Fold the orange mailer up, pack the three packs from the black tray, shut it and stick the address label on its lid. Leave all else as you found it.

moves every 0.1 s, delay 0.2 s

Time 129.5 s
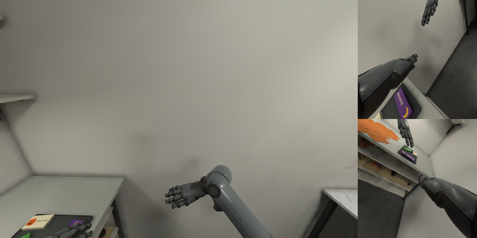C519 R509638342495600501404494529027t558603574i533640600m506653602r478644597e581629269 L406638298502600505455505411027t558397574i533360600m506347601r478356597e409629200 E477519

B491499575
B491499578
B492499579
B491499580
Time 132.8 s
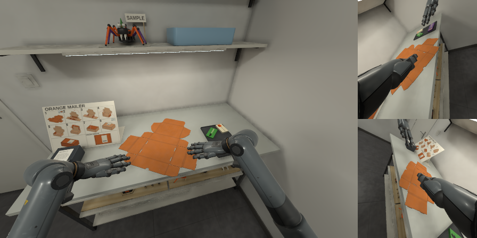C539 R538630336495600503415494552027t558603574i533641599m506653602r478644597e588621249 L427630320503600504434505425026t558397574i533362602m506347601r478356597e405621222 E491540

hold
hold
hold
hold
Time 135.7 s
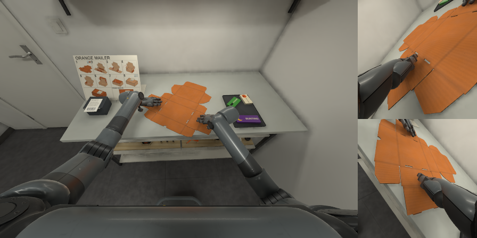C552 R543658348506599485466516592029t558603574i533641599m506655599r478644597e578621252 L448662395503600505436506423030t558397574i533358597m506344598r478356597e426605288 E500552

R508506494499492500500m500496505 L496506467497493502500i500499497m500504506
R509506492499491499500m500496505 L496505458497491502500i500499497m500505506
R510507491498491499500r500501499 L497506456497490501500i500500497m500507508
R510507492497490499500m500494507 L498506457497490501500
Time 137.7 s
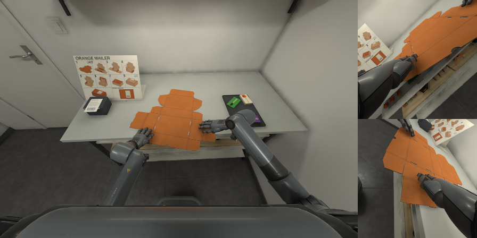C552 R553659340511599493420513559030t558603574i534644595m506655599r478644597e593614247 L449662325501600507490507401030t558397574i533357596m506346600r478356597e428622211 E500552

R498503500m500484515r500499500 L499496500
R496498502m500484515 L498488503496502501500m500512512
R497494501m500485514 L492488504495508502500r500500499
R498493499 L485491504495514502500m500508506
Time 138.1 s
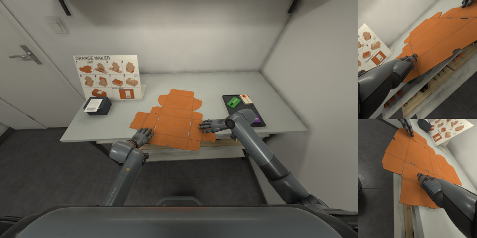C552 R552658340511599493420513559028t558603574i533643597m506651603r478644597e593614247 L449660325501600506489506401027t558397574i533357596m506351605r478356598e428622211 E500552

R498494495497503497500m500491508 L482493505495517502500
R496495490498506498500m500492506 L482493508496517501500m500502501r500499500
R495496486499508499500m500495504 L483493511496517501500m500499499
R494497484499509499500m500498501 L483494513496517502500m500492493
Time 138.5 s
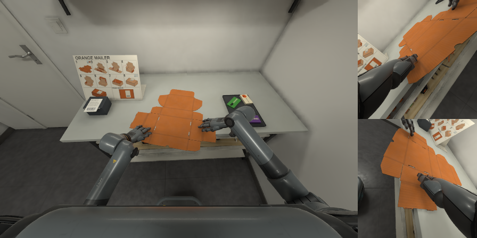C552 R551655339513599490422516560023t558603574i533643597m506643612r478644597e593614248 L444657326498600501471500404023t558397574i533357596m506359613r478356597e417620217 E500552

R494497483499509499500m500502498 L483494515496517502500m500490491
R494498483500508500500m500509492e494506482 L483494517497517502500
R493499485500508500500m500512490 L484495519497517502500m500494495
R492499489500508500500m500512489 L485495521497517502500m500496496
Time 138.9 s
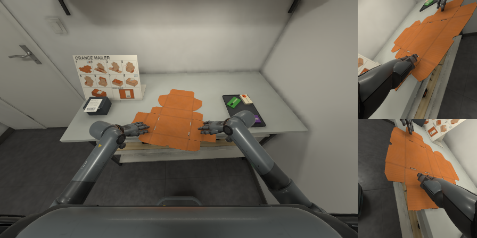C552 R548653331512599488431517571021t558603574i533643597m506639614r478644597e592615241 L436654332494600495444493418026t558397574i533357596m506352606r478355597e404616229 E500552

R493503498500506500500 L486495524497517502500m500498498
R493506507499503500500 L486495526496516501500
R496509509499501500500 L487496527496516501500
R499511507 L489498528497516502500
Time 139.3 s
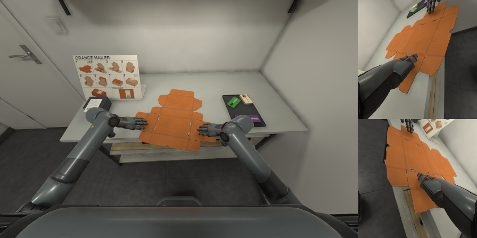C552 R545654328511599487439517577028t558603574i533643597m506652602r478644597e589617236 L429652342489599493424487436029t558397574i533357596m506347602r478356597e396611244 E500552

R500510502 L498505525499511502500
R501509499 L505512520500506501500
R503510496 L503516510
R503511495 L496516501
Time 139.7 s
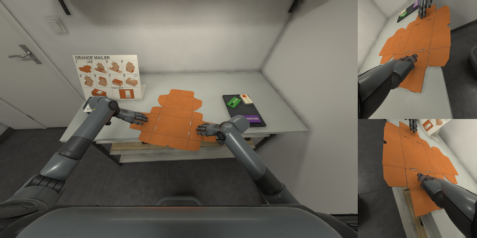C552 R544657331510599487439517578029t558603574i533643597m506654600r478644597e588618238 L426653353485598492414483453029t558397574i533357596m506347602r478356597e396606261 E500552

R502509496m500496505 L495511498
Ri500500499m500495506r500499502 L497507498
R501506498r500499502
Ri500499501m500494507
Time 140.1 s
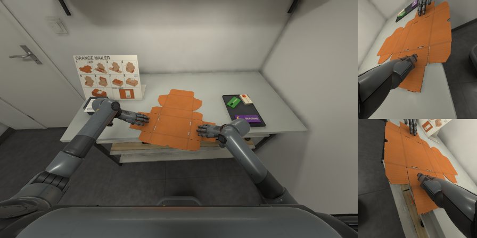C552 R545659330509599489439514578031t558603574i533643596m506658595r478645596e588618236 L425657355486599493413484454031t558397574i533357596m506343597r478356597e398606263 E500552

Rm500491511 Lm500505506
R503504499496498498500r500499501 L500504493498498502500m500506507
R508503501496495498500i500499502m500490512 L503505480498494502500m500506508
R512502501497492498500m500489512r500499501 L505506469498492502500m500507508r500499499
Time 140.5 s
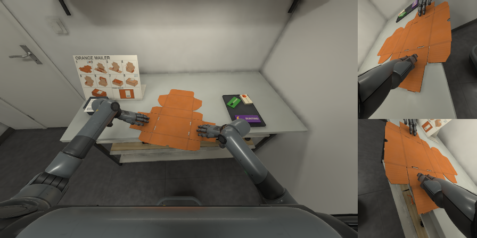C552 R545659330509599490439514578031t558603574i533643596m506657595r478645597e588618236 L425657355486599494413485453031t558397574i533357596m506343597r478355597e398606263 E500552

R514502502497491498500i500499501m500491511 L506505464498491502500m500508509r500499498e498509464
R513503503497491498500i500500499m500490511 L506505463497491502500m500508510
R513504504497491498500 L507505463497492502500m500509510
R512504504497491498500i500501499m500489512r500500499 L507505464497492502500m500509511r500500499
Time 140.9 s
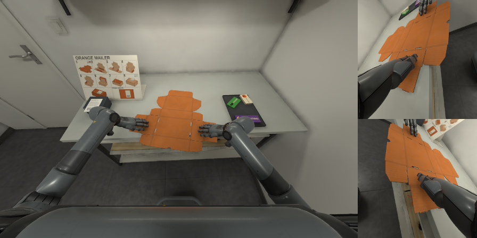C552 R549658331511599491430514570029t558603574i533642597m506656598r478644598e591616238 L428658342488599493419486443031t558397574i533357596m506343596r478355596e396609250 E500552

R511504503497492498500m500489512 L508505464497491502500m500510512
R509504502497494498500m500488513r500501499 L507505470497493502500m500511512
R506504501m500488513 L504505483
R504505500497499497500m500488513 Lm500511512r500500499
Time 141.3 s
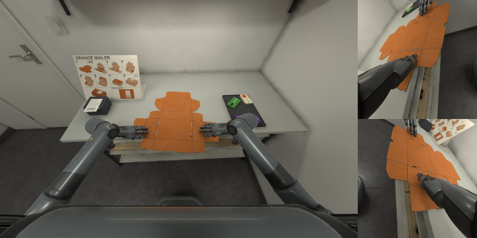C552 R553658333512599492421514560030t558603574i533643596m506655599r478644597e595614241 L431658328489599492428487432031t558397574i533357596m506344597r478357598e396611234 E500552

Rm500488512 Lm500513513r500498497
Rm500489512 Lr500498496
R503505500497500498500 L501506493496498503500m500513513r500497495
R505505503497497497500m500489511 L503506484495496503500m500513513r500497494
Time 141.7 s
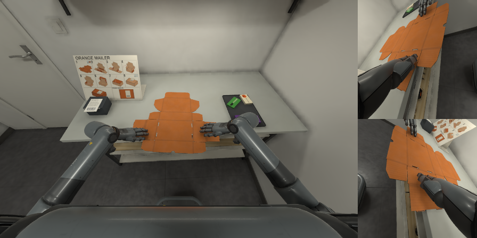C552 R554658334512599493420514558029t558603574i533643596m506654600r478645597e595613242 L432657326490599492428487432030t558397574i533357596m506345599r478358600e397611230 E500552

R506505506497494497500m500487512 L505506477495494502500m500514514
R506505507497494497500m500487512 L506506475496493502500r500499497
R505505506497496497500m500488511 L504506480496495503500m500515514r500499500
L501506489m500515515r500502503
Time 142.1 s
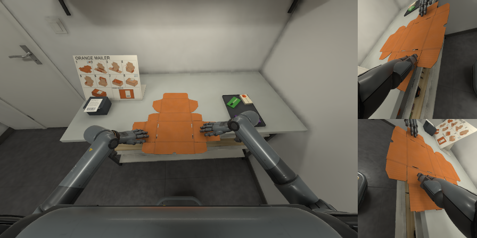C552 R555658336512599494416513552028t558603574i533643596m506653602r478645597e596612244 L434657320491599491433487427030t558397574i533357596m506345599r478356596e398611225 E500552

R504506501 Lr500501502
L499506497495499502500m500515515
Lm500516515
Rm500490510
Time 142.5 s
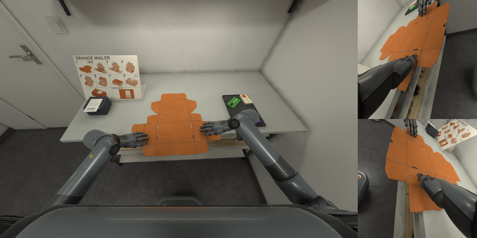C552 R555658337512599494414513549028t558603574i533643596m506652602r478645597e596612246 L435657317491599491436487425029t558397574i533357596m506346600r478356598e399611220 E500552

R502501501 L499503499m500517516
R498492502497501497500 L501495501
R494490504500499499500m500491508 L499487505497501501500
R491497505506495504500m500493506 L491481510500504499500e495498511
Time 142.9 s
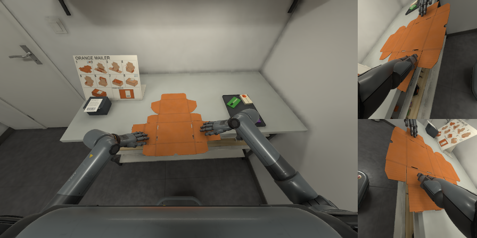C552 R555657337512599493414514550027t558603574i533643596m506650605r478645597e596612246 L435656317491599490436486424028t558397574i533357596m506348602r478356597e399611220 E500552

R486504503511493509500m500505495 L483478516503505497500m500507505
R482508501512492511500m500509492 L479477523504505495500m500491492
R478510501512492511500m500509491 L477480530505505495500m500487488
R475511501512492511500m500506494 L478486535505505495500
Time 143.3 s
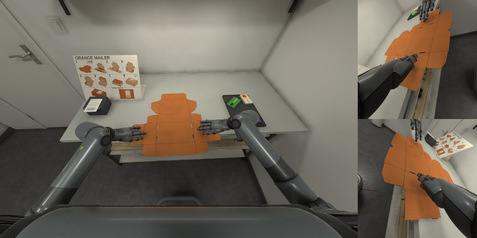C552 R551656338506600503411504545023t558603574i533643596m506642611r478645597e596612244 L432649321493599492432489427021t558397574i533357596m506363615r478356597e397610223 E500552

R475512500513492511500 L482493538505504495500m500493493
R476512501513492511500 L487499540506501495500m500496496
R479512501512492511500 L492502541506499495500
R485511503511492511500 L494503542505499495500
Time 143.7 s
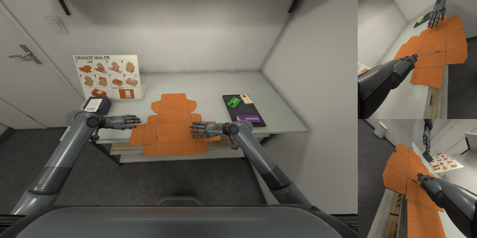C552 R538661339486596524407479530028t558603574i533643596m506653601r478644597e592615239 L423643338501600501426502433028t558397574i533357596m506349603r478356597e394609235 E500552

R491512503509494508500 L494504542505499495500
R496514503505497504500 L495505542505498495500
R499513502505499501500 L496507539506498495500
R500507502511500501500 L497508534506499496500
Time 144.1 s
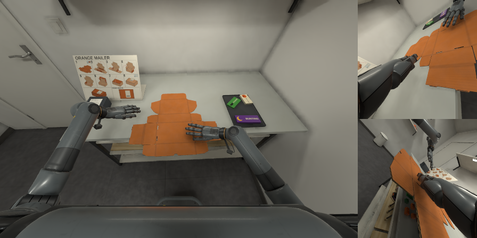C552 R532666341470589535408463516028t558603574i533643596m506653601r478644597e588618238 L420645357509599508428513432029t558397574i533357596m506347601r478356597e396609249 E500552

R500502503517500501500 L499515527506500497500
R500501504519500500500t501500500 L501527522507500499500
R500500504519500501500 L503537517506501500500
R500500504519501501500t500501500 L505542513505501500500
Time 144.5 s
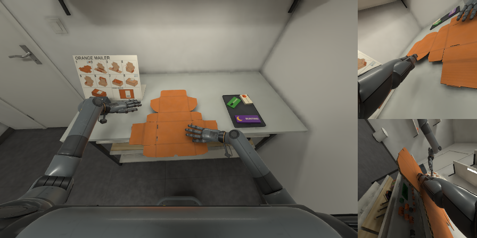C552 R531669343469580551409460508028t557603574i533643596m506653601r478644597e586619236 L419650372515597517429523433029t558397574i533357596m506347601r478356597e400609262 E500552

R500500504516501500500t501500500 L505535508504500500500
L503518503503500501500
Rt501499500
Rt502499500
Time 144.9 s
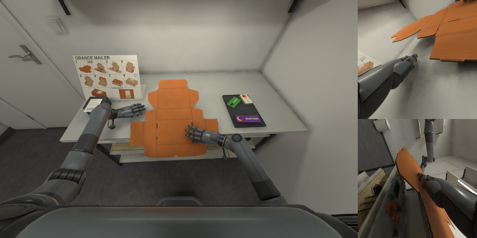C552 R531668345469566568409458499028t558604574i533643596m506653601r478644597e581621231 L421664377516596523429527435029t558397574i533357596m506347601r478356597e406610267 E500552

Rt501499500
hold
Rt500500501 L507501504
Rt502499501 L522503512501502500500
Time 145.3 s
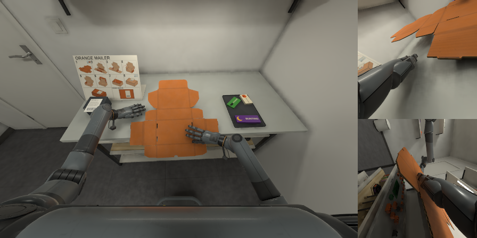C552 R531668345469565569409458499028t558603574i533643596m506653601r478644597e581621231 L421665378515596524429527435029t558397574i533357596m506347601r478356597e407611267 E500552

Rt501500500 L534504517502503501500
Rt501500500 L538503518503503501500
R501501501501500500500 L539502516
L540501514501502500500
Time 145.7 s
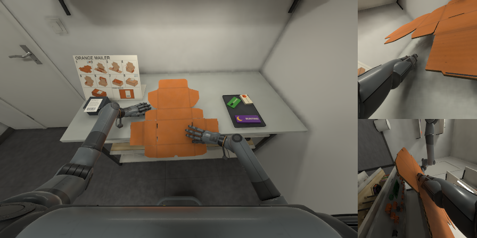C552 R532668345469565569409458499028t558603574i533643596m506653601r478644597e581621231 L429666382516596525427528438029t558397574i533357596m506347601r478356597e411611271 E500552

R500500500t502499500 L540500512501503500500
L540500511
R500501499496500500500t501500500 L533499508500502500500
R500502498489500499500 L517497505501502500500
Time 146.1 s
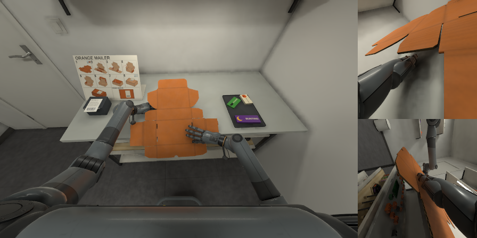C552 R532668345469565569409458498028t558603574i533643596m506653601r478644597e581621231 L447667388516595526425529441029t558397574i533357596m506347601r478356597e419611277 E500552

R500502497484500498500 L504496503502501499500
R500501495483500499500 L499497502503501499500
R499501494482501500500t498501500 L499496502503502499500
R499500494482501501500t497501500 L500496502502501499500
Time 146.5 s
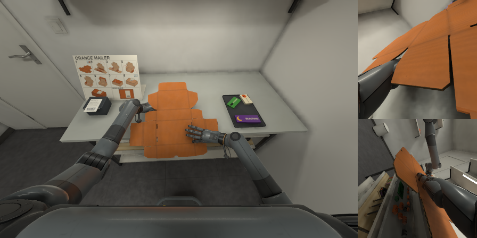C552 R532669344469575559409459505029t559603574i533643596m506653601r478644597e584620233 L456666391517595527424530443029t558397574i533357596m506347601r478356597e422610280 E500552

R499500492482501501500 L501496502502501498500
R500499492482501501500t499500500e502499508 L500496502502501498500
R500499493482501501500t501500500e502499509 L500496502502501499500
R499499493482502501500 L500496502503502499500
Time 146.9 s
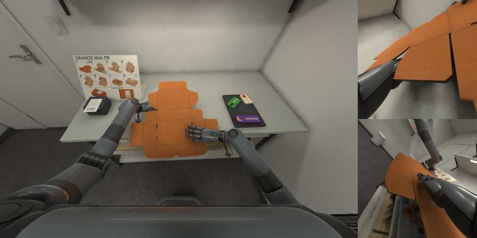C552 R531669340469589534410461518028t557604574i533643596m506653601r478645597e587618237 L456664392520593531423534446029t558397574i533357596m506347601r478356597e422610280 E500552

R499500493482502501500 L500495503
R500501493481501501500r500498502 L500495503502501499500
R500503494483501501500m500498502r500497503 L501496503502501499500
R501507495487501500500m500497504r500496505 L501496502502501499500
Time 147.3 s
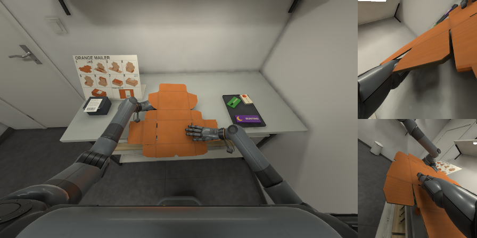C552 R531668336466594510412465531029t559603574i533643596m506655599r478647594e588617241 L456662393522592534422537449029t558397574i533357596m506347601r478356597e422609281 E500552

R502513497492500499500m500496505r500496505 L501495502502502499500
R504522497m500495506 L500495503503502499500
R504525497m500493509 L500496503
R504521497496501496500i500497503m500492510 L500499502500500499500
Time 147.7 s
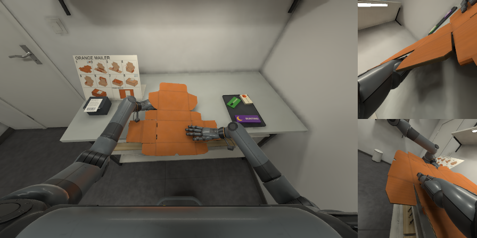C552 R531670335463593498413466536032t559603574i534644595m506658595r477650590e589617246 L456660394524590536422540452029t558397574i533357596m506347601r478356597e422609282 E500552

Ri499495506m500488514r501490513
Rm500487516r501489515
Ri499495506m500486517r501488516
Ri499495506m500485517r502487517 L501499501
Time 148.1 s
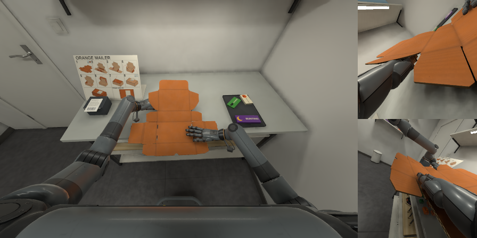C552 R531673335461592499414464536034t559603574i534647591m506660592r477652586e588618246 L456660395525589537422542453029t558397574i533357596m506347601r478356597e423609282 E500552

Ri499495507r502485518 L502489498500505500500
R504514497i499495506m500485517r502483519 L504475493500513500500
Ri499493507m500483518r502482520 L505469487497516501500
Ri499495506m500483518r502482519 L505471481494516501500t501500500
R505515497494500494500i499494506m500484516r502481519 L506477475492515501500
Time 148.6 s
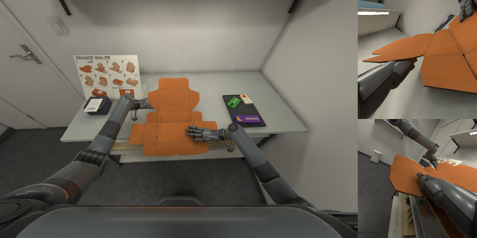C552 R531672335461592500414463535031t558603574i534645594m506657595r477650590e588618246 L457654393529589536418542461029t558397574i533357596m506347601r478356597e421608283 E500552

Ri499494506m500484516r502480519 L506483472491514502500
Ri499495505m500483516 L506489468490512503500t500500499
Ri499495505r502481518 L506494464491509503500
Ri499496504m500483516r502479520 L506500462493507504500
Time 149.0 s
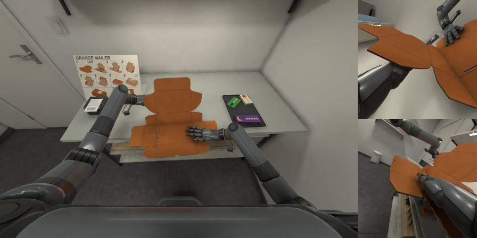C552 R531672335460592500414463535029t558603574i533642597m506655599r478648592e588618246 L459644382533592519410537477028t558397574i533357596m506347601r478356597e416605283 E500552

L506507464495505505500t500499500
Ri500497504m500483516r502481518 L507518478499504508500t502500500
Rm500483516r502479519 L508530494504505511500t502500500
R506518496m500483516r502478520 L508531503507505512500t504501500
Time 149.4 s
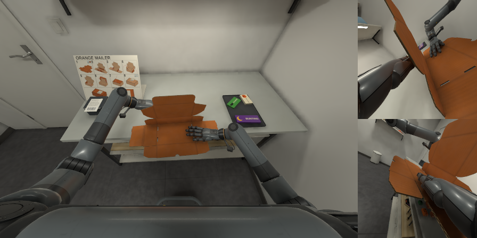C552 R531671335460592500414462535028t558603574i533641598m506654600r478647593e588618246 L461643366529595508406530483028t555396573i533357596m506347601r478356597e411609275 E500552

Ri500498503 L508526503509505513500t504502500
Rr503477520 L506518499509505513500
Rm500483516r503477521 L504513497509504512500t499500501
Ri499494505r503476521 L503512498506502509500
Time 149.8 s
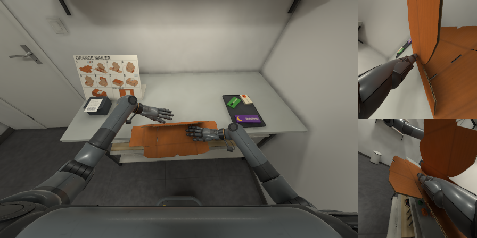C552 R531671335460592500414462535028t558603574i533641599m506653601r478646594e588618246 L464654363513598514401514493029t562398573i533357596m506347601r478356597e411610273 E500552

Ri500499501m500483516 L503513500503501507500
Ri500499500m500483516r503476520 L504513501t498500502
Rr503476520
Rr503475521
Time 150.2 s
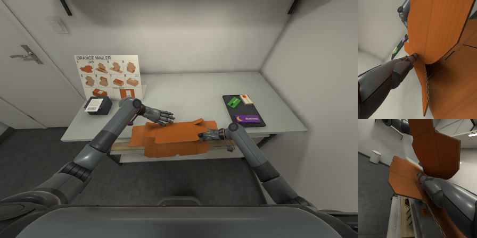C552 R531671336460592501414462535027t558603574i533640600m506653602r478646595e588618247 L465655362506598520400507498028t560397573i533357596m506347601r478356597e411610273 E500552

Ri500501499m500484514 Lt498500502
Ri500500499r503475521
Ri500501499m500485514r503474521 Lt497500502
Ri500502498m500484514 L501512502503498505500
hold
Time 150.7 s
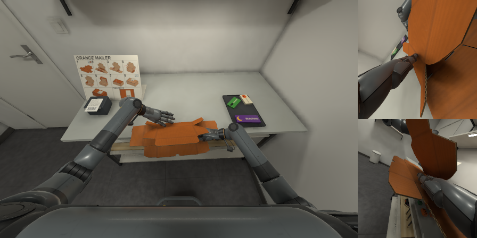C552 R531671336460592501414462535027t558603574i533641598m506653602r478645596e588618247 L465655362506598520400507499029t560397574i533357596m506347601r478356597e411610273 E500552

Rr503473521
L502512504t497499501
Rr503473521
Rm500485514r503473521
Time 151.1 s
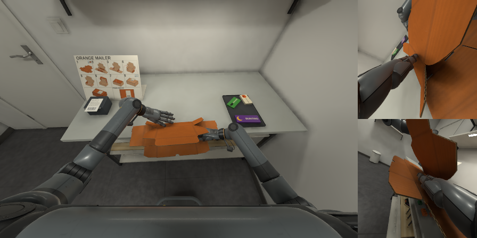C552 R531671336460592501414462535028t558603574i533643596m506652602r478645596e588618247 L465655361507598520400507499029t559398574i533357596m506347601r478356597e411611272 E500552

Lt495498500
Lt496499500
Rr503472522 Lt497499500
hold
Rm500485513 Lt495499501
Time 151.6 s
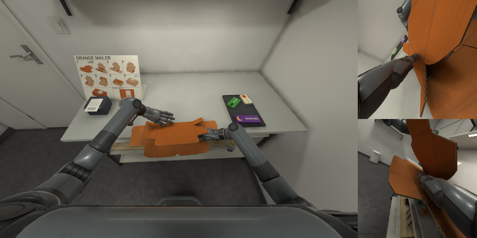C552 R531671336460592501414462535028t558603574i533643596m506652602r478645596e588618247 L465655362507598520400507499029t560397574i533357596m506347601r478356597e411611272 E500552

Rm500486513
Lt494499501
hold
Rr503471522 Lt494498501
Rm500486513 Lt496499501
Lt495499501
Lt493498501
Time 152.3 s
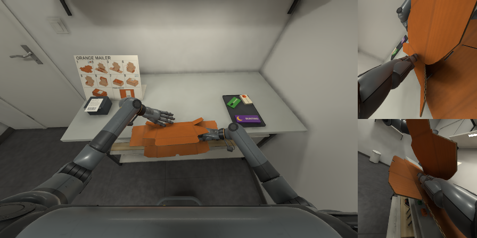C552 R531671336460592501414462535028t558603574i533643596m506652602r478645596e588618247 L465655361507598520400507499029t559397574i533357596m506347601r478356597e411611272 E500552

hold
hold
Lt493498501
Rm500487512 Lt493498501
hold
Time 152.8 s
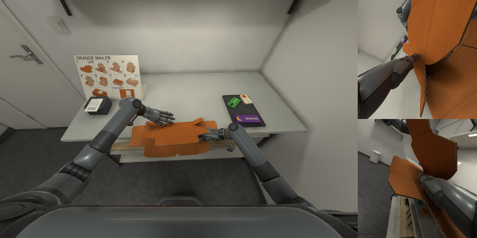C552 R531671336460592501414462535028t558603574i533643596m506652602r478645596e588618247 L465655361507598520400507499028t559397574i533357596m506347601r478356597e411611272 E500552

hold
Lt494498501
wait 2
Lt493498501
Lt494498501
Rm500488512
hold
Lt492498501
Lt493498501
Rm500488511 Lt494499501
L502512504t492498500
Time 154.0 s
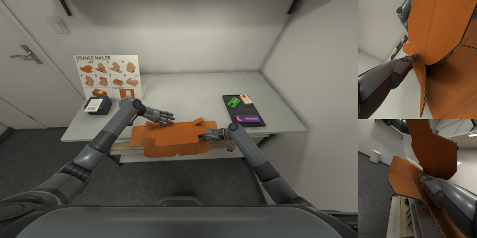C552 R531671336460592501414462535028t558603574i533643596m506653602r478645596e588618247 L465655361507598520400507499029t559397574i533357596m506347601r478356597e411611272 E500552

hold
hold
L502506505t491498500
L502498507
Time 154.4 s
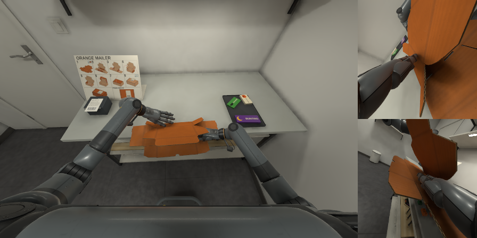C552 R531671336460592501414462535028t558603574i533643596m506653602r478645596e588618247 L465655361507598520400507500029t559397574i533357596m506347601r478356597e411611272 E500552

L501499508499495501500
L498505507496492495500
L496509507494491492500
L495510509493492491500t493498501
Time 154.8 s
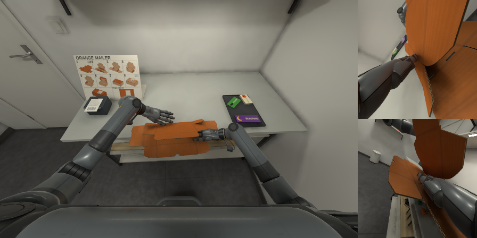C552 R531671336460592501414462535028t558603574i533643596m506653602r478645596e588618246 L464653361506598520400506499028t557397574i533357596m506347601r478356597e410610272 E500552

L495508514494494492500
L494507518496496494500
R506520496m500489511 L493508519497497495500
L493511519497497496500t491497501
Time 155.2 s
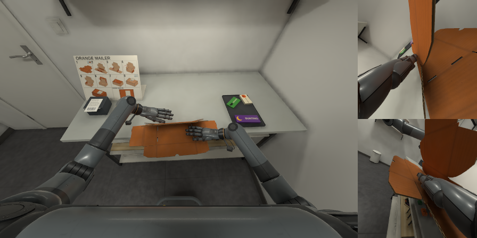C552 R530671336460592501414462535028t558603574i533643596m506653602r478645596e587618247 L464654363519598511403520489028t557397574i533357596m506347601r478356597e412610274 E500552

L498507519498498496500t499499500
L499505518498499496500t504501500
L500505520t506502499
L500505525t505502499
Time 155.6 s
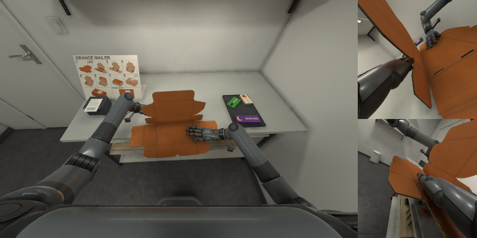C552 R531671335460592501414462534028t558603574i533643596m506653602r478645596e588618246 L462656370528596507406529484026t551395575i533357596m506347601r478356597e416608280 E500552

Rr503471522 L500504519t503501499
L501503509
R506519495 L501502503
hold
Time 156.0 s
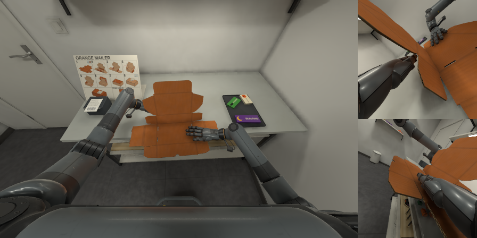C552 R530671335460592501414462534028t558603574i533643596m506653602r478645596e588618246 L461657378531595506406531483028t557397574i533357596m506347601r478356597e421602289 E500552

Rr503472522
hold
hold
L502503503
hold
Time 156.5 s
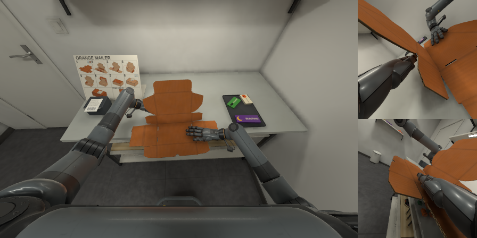C552 R531671336460592501414462535028t558603574i533643596m506653602r478645596e588618246 L461657378530595506406531483028t557397574i533357596m506347601r478356597e421602290 E500552

hold
L501502502
hold
L500501502
R505515496 L485495498499494501500
R503511496 L465487492499486503500
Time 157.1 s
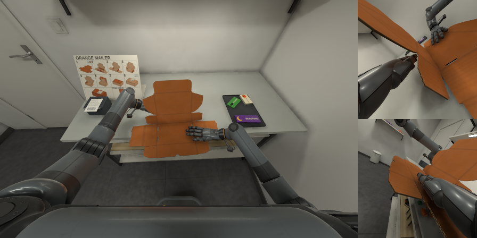C552 R531671336460592501414462535028t558603574i533643596m506653601r478645596e588618246 L462658379530595506406531483028t557397574i533357596m506347601r478356597e421602290 E500552

R503507496m500489510 L455483486499483503500
R502503496m500490509 L454482484498483503500
R502502497m500492507 L456483484497485504500
R502501497m500494506r503476517 L457483485497488505500
